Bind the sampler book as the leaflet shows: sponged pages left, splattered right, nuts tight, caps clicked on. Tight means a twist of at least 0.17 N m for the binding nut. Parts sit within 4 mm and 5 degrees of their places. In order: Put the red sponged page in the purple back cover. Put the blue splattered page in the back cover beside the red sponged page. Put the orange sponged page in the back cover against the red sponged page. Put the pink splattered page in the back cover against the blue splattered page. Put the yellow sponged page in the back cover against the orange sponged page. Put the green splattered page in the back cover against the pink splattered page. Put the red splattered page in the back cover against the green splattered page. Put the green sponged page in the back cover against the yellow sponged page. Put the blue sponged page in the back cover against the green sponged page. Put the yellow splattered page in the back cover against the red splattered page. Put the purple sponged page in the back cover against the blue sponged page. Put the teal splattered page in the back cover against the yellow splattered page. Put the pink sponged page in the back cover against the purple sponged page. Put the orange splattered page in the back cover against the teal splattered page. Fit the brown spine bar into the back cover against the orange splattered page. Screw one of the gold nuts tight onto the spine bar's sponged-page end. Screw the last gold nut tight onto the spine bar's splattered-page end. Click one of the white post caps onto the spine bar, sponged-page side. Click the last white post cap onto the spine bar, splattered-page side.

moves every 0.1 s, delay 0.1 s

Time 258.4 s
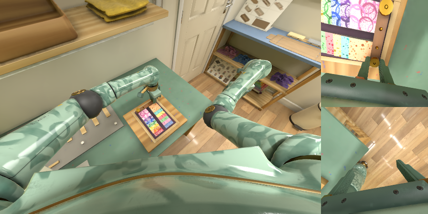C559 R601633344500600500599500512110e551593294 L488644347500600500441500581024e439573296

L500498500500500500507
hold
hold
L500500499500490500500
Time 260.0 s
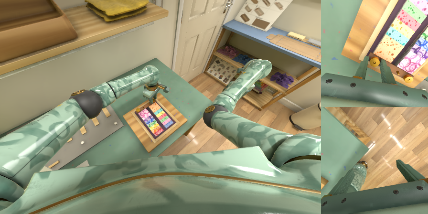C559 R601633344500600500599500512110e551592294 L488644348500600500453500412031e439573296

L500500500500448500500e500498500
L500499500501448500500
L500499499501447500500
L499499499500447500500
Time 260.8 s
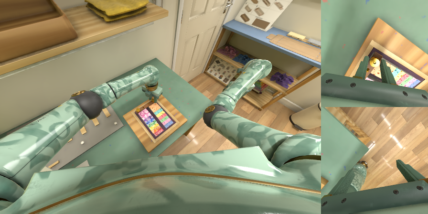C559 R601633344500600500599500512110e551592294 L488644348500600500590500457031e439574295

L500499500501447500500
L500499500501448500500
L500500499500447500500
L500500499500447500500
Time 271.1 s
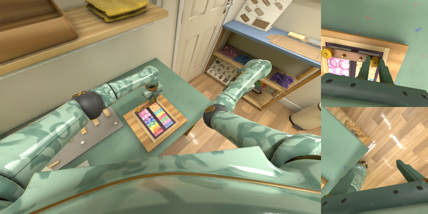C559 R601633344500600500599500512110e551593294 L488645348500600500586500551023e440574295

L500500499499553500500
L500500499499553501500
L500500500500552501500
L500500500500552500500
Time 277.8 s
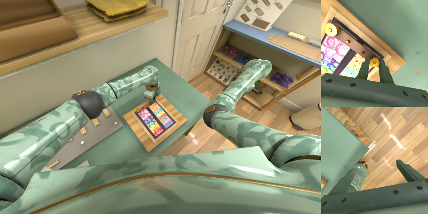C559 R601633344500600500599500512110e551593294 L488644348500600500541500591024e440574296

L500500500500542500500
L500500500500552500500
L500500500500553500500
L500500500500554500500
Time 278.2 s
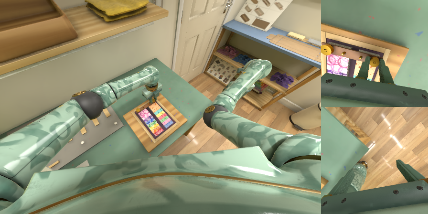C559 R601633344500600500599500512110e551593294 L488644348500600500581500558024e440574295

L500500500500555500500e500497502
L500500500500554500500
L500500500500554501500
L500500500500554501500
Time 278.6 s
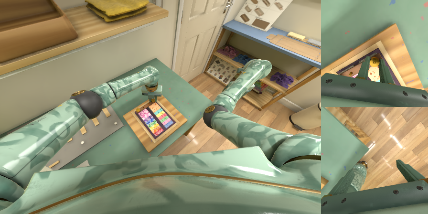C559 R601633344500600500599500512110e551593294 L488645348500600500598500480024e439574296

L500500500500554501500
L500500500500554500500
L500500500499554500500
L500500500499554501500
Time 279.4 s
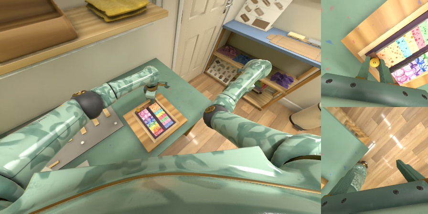C559 R601633344500600500599500512110e551593294 L488645348500600500472500404024e439573296

L500500499499554500500
L500500499499554500500
L500499499499554500500
L500499499500554500500
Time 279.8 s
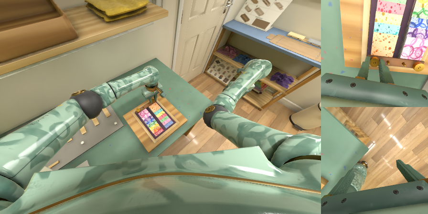C559 R601633344500600500599500512110e551592294 L488645348500600500411500455024e439574296

L500499499500554500500
L500499499500554500500
L500499499500554501500e501497502
L500499499500547501500
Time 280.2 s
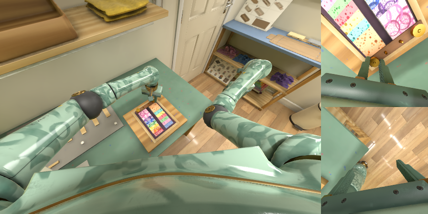C559 R601633344500600500599500512110e551592294 L488645347500600500403500524024e439574295

L500499500500538500500
L500499500500531500500
L500499500500523500500
L500499500500513500500
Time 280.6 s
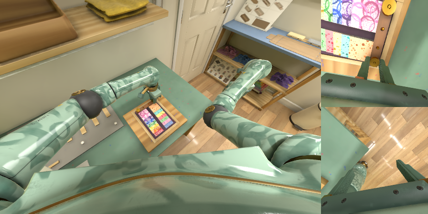C559 R601633344500600500599500512110e551593294 L488645348500600500442500582025e439573296

L500499499500505500500
hold
hold
hold
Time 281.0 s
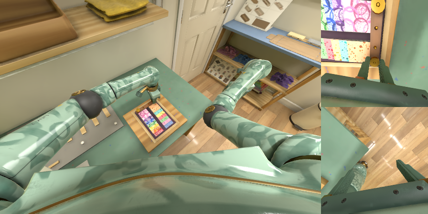C559 R601633344500600500599500512110e551593294 L488645347500600500452500588024e439573296

hold
hold
L500499499500500500510
L500499500500500500507
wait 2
L500500499500490500500
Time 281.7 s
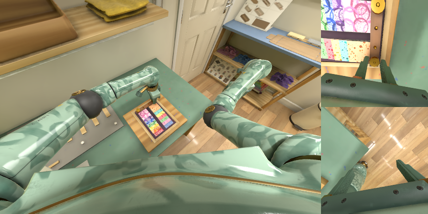C559 R601633344500600500599500512110e551593294 L488645348500600500452500588031e439573296

L500500499500471500500
L499500499500457500500
L500499500500452500500
L500499500500451500500e500498501
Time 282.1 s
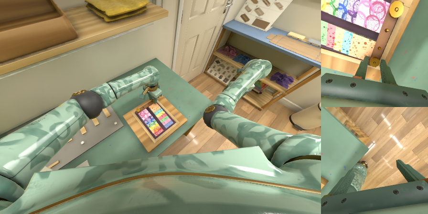C559 R601633344500600500599500512110e551593294 L488645348500600500429500571031e439574296

L500500499501450500500
L500500499501451500500
L500500500500451500500
L500499500500451500500
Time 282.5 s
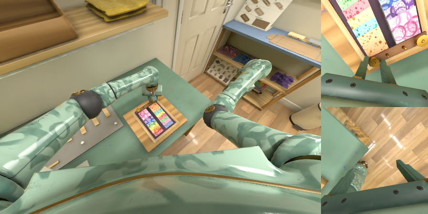C559 R601633344500600500599500512110e551593294 L488645347500600500400500495031e439574296

L500499499500451500500
L500500499500451500500e499498501
L499500499500452500500
L499499500500451500500
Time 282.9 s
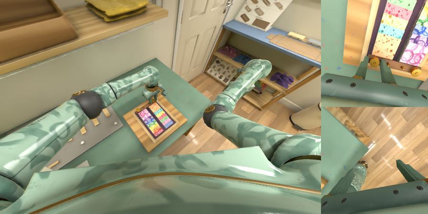C559 R601633344500600500599500512110e551593294 L488645347500600500431500428031e439573296

L500499500501451500500
L500500500501461500500
L500500500500480500500
hold
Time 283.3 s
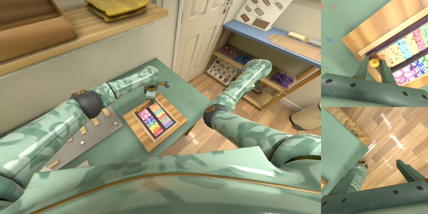C559 R601633344500600500599500512110e551592294 L488645348500600501492501400031e439574296

L500499499
L500499499
hold
L500500500500500500469
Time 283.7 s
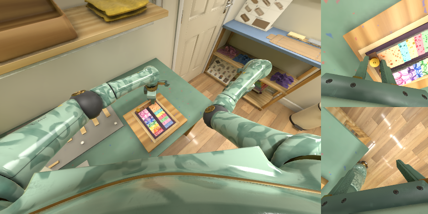C559 R601633344500600500599500512110e551592294 L488645347500600500497500400031e439574296

hold
hold
hold
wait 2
L500500499500504500500
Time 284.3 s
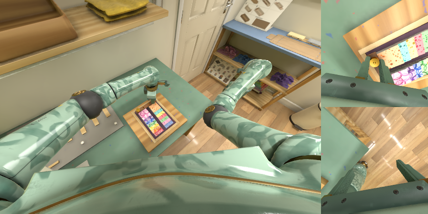C559 R601633344500600500599500512110e551592294 L488645348500600500497500400024e439574296

L500500499500512500500
L500500499500522500500
L500499499500529500500
L500499499500528500500
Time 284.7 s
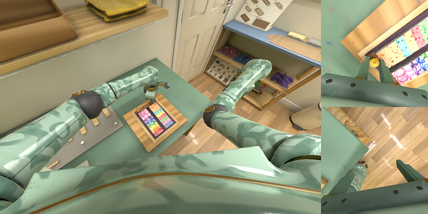C559 R601633344500600500599500512110e551592294 L488645347500600500480500402024e439574295

L500500499500518500500
L500500499500510500500
L500500500500507500500
L500500499500507500500
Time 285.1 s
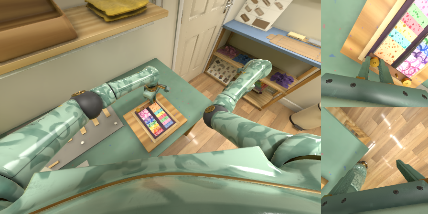C559 R601633344500600500599500512110e551592294 L488645347500600500451500413023e439574295

L500500500500507500500
L500500500500506500500
hold
L499500500500502500500
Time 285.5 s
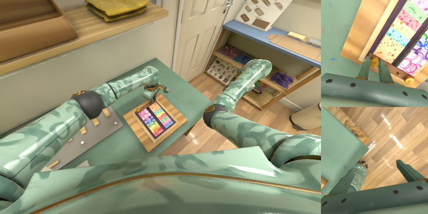C559 R601633344500600500599500512110e551592294 L488645348500600500445500417023e439574296

hold
hold
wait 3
L500500500500505500500
L500500500500510501500
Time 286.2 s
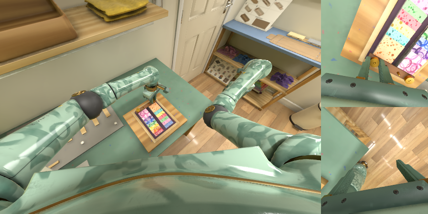C559 R601633344500600500599500512110e551592294 L488645348501600500443500418023e439574296

L500500500500512501500
L500500500500511500500
L500500500500507500500
hold
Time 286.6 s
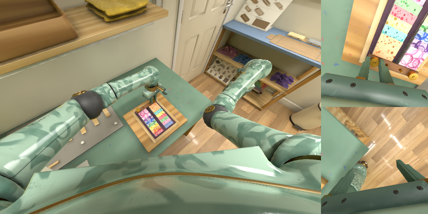C559 R601633344500600500599500512110e551592294 L488645348500600500432500427023e440574296

hold
L500500499500501500510
L500500499500501500508
hold
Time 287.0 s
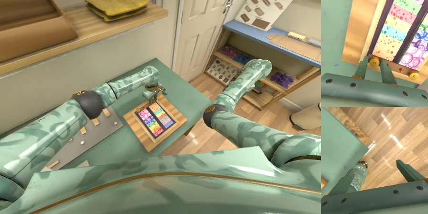C559 R601633344500600500599500512110e551592294 L488645347500600500431500428033e439574295

L500499500
L499496500
L499491499
L496488497500498500500e488494503
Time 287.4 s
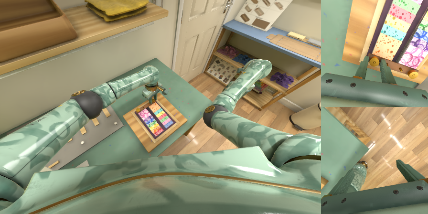C559 R601633344500600500599500512110e551592294 L488644347500600500431500428031e439574296

L490490493500495500500e480495501
L480493487500491500500
L470497480500485500500
L463499475500482500500
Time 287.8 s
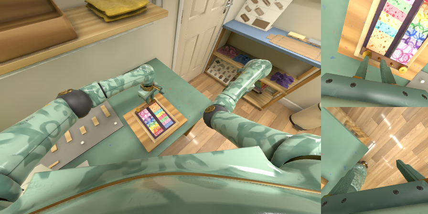C559 R601633344500600500599500512110e551592294 L481640343500600501439501421031e430573296

L459499472499481500500
L456499471499480500500
L456500471499480500500
L457500471499479499500
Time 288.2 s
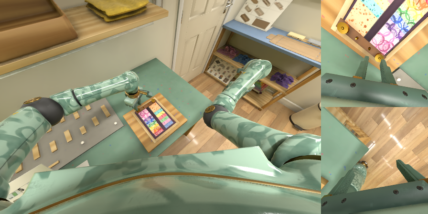C559 R601633344500600500599500512110e551592294 L466640333500600501461501408031e408573289

L456500470499479500500
L456500470499479500500
L457500472499480500500
L457501472499480500500
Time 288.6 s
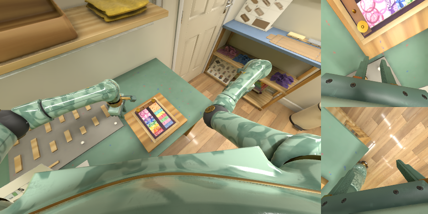C559 R601633344500600500599500512110e551593294 L444640319500600501495501400031e389571277

L456503471500479500500
L457506471500479500500
L457509472499479500500
L457511473499480500500
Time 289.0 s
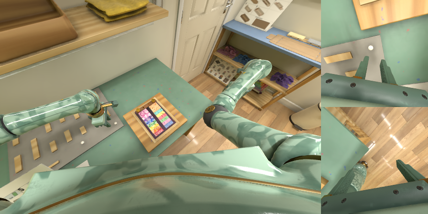C559 R601633344500600500599500512110e551593294 L425642307500600501526501404031e375567261

L458512473500481500500
L458511472500481500500
L458510472500480500500
L460507473500480500500
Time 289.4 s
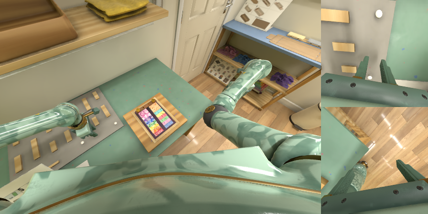C559 R601633344500600500599500512110e551593294 L406647295500600500554500416031e366561245

L463505476500482500500
L470503481500485501500
L480502487500490501500
L490501493500495500500
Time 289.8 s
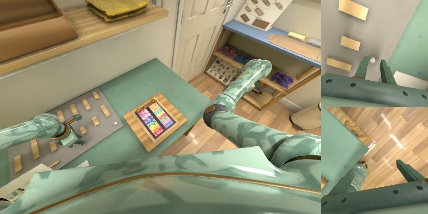C559 R601633344500600500599500512110e551593294 L392649286500600501573501432031e362553234

L496500497
hold
hold
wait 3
L501500501
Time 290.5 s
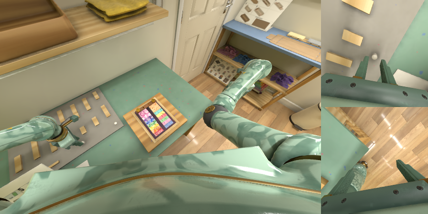C559 R601633344500600500599500512110e551593294 L390649284500600501575500434031e362552232

hold
hold
hold
L500503500500500500492
L501507500
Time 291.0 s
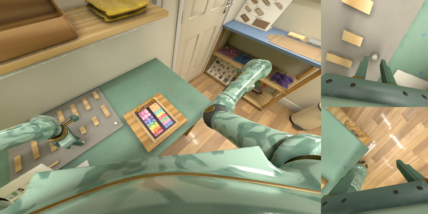C559 R601633344500600500599500512110e551593294 L390650285500600501575500434031e362552233

L501509499
L500509499
L500508500
L500507500
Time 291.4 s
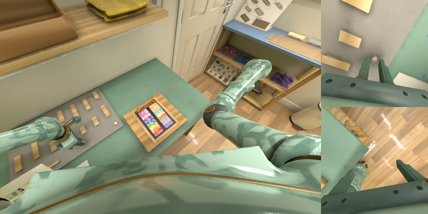C559 R601633344500600500599500512110e551593294 L390654285500600500575500434023e363554234

L500507500
L500506500
hold
hold
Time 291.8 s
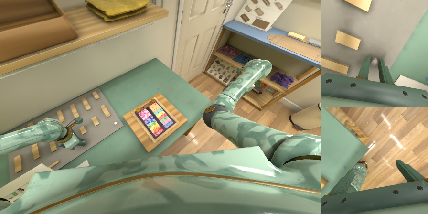C559 R601633344500600500599500512110e551593294 L390657285500600500575500434023e363556234

hold
L500500499500500500478
hold
hold
hold
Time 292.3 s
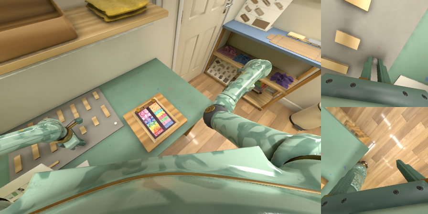C559 R601633344500600500599500512110e551593294 L390657285500600500575500434015e363556234

L500496500
L500491500
L502484501
L505477503500499500500
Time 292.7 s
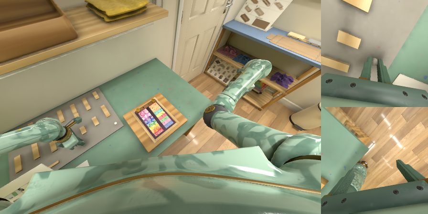C559 R601633344500600500599500512110e551592294 L390654285500600500575500434015e363555234

L512478507499498500500
L520485512499496500500
L528489518500495500500
L536490523500493500500
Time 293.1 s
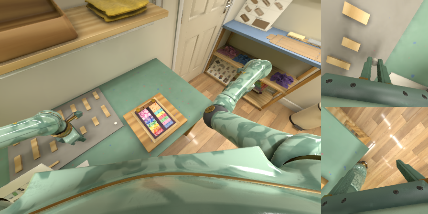C559 R601633344500600500599500512110e551593294 L397646289500600500578500437015e363554235

L540489526500493500500
L542488527500493500500
L542489527500492499500e516515536
L542491527500492499500
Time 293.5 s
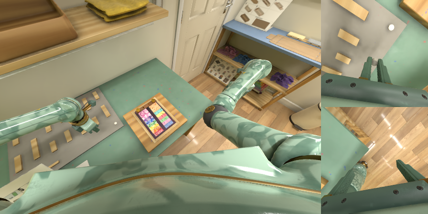C559 R601633344500600500599500512110e551593294 L412641299500600500584500445015e367562247

L542493527500493500500
L543496527501493500500
L544498527501492500500
L543499527501492500500
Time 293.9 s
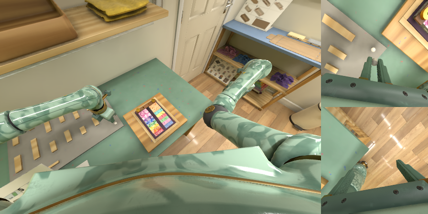C559 R601633344500600500599500512110e551593294 L433638312500600500590500457015e377568264

L542500527501493500500
L542500527500493500500
L543500527500492500500
L543501527501493500500
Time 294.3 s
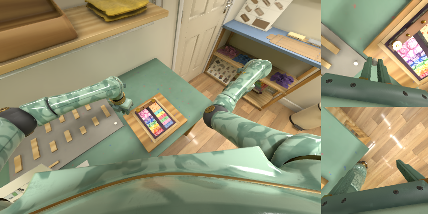C559 R601633344500600500599500512110e551593294 L452639324500600499595500467015e393572279

L541501526501493499500
L537502524501493499500
L529502519501495500500
L519501512501497500500
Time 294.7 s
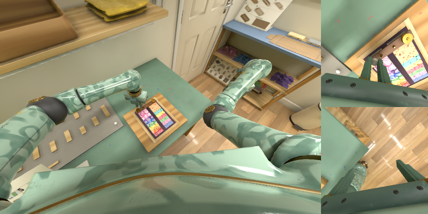C559 R601633344500600500599500512110e551593294 L469639335500600499597500478015e411574290

L509500506501498499500
L503500502
hold
hold
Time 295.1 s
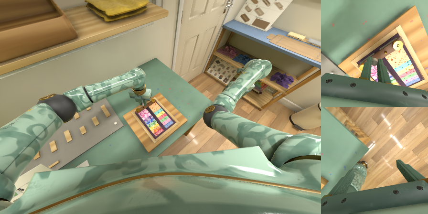C559 R601633344500600500599500512110e551593294 L473640338501600500598499480015e417574292

hold
L499500498
L499501497
L499502496
L498503495
